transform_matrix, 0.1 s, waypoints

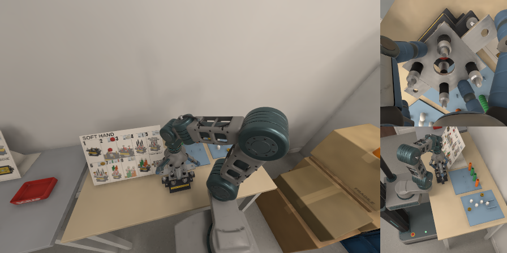R 366 154 166, 1 0 -100, 100 4 1, 72, tips 0 -44 156, 98 0 155, 0 47 157, -108 0 151. Base. Camera 23 149 748, 74 -13 -67, -17 -99 0
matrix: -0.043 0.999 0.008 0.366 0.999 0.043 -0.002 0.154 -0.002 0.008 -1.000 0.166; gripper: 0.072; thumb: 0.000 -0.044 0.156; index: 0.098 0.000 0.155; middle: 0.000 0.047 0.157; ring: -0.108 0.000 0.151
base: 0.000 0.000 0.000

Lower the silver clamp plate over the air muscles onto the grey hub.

matrix: -0.043 0.999 0.016 0.366 0.999 0.043 -0.002 0.154 -0.003 0.016 -1.000 0.132; gripper: 0.057; thumb: 0.000 -0.013 0.143; middle: 0.000 -0.001 0.134; ring: -0.109 0.000 0.150
